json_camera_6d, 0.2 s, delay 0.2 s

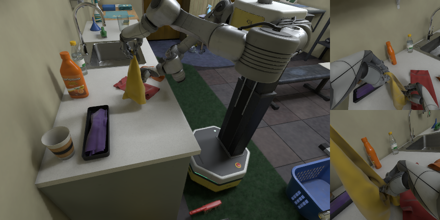R -158 -124 887, -56 83 -10, -76 -45 47, 0, tips 17 42 135, 27 52 135, 8 54 136, -11 52 131. L -136 -242 712, -13 51 85, 99 4 12, 0, tips 18 -47 133, 26 -60 136, 6 -57 134, -11 -54 132. Base. Camera 1505, 3 -75 -66
{"right": {"position": [-0.158, -0.124, 0.887], "rotation": [-0.345, -0.335, -0.877, -0.756, -0.454, 0.471], "gripper": 0.000, "thumb": [0.017, 0.042, 0.135], "index": [0.027, 0.052, 0.135], "middle": [0.008, 0.054, 0.136], "ring": [-0.011, 0.052, 0.131]}, "left": {"position": [-0.136, -0.242, 0.712], "rotation": [-0.026, -0.858, 0.513, 0.992, 0.043, 0.121], "gripper": 0.000, "thumb": [0.018, -0.047, 0.133], "index": [0.026, -0.060, 0.136], "middle": [0.006, -0.057, 0.134], "ring": [-0.011, -0.054, 0.132]}, "base": [0.000, 0.000, 0.000]}

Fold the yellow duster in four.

{"right": {"position": [-0.155, -0.131, 0.884], "rotation": [-0.319, -0.292, -0.902, -0.797, -0.432, 0.422], "gripper": 0.000, "thumb": [0.020, 0.067, 0.126], "index": [0.022, 0.040, 0.130], "middle": [0.006, 0.045, 0.132], "ring": [-0.011, 0.052, 0.131]}, "left": {"position": [-0.131, -0.236, 0.708], "rotation": [-0.026, -0.858, 0.513, 0.992, 0.042, 0.121], "gripper": 0.000, "thumb": [0.019, -0.063, 0.126], "index": [0.023, -0.048, 0.131], "middle": [0.007, -0.054, 0.133], "ring": [-0.011, -0.054, 0.132]}, "base": [0.000, 0.000, 0.000]}
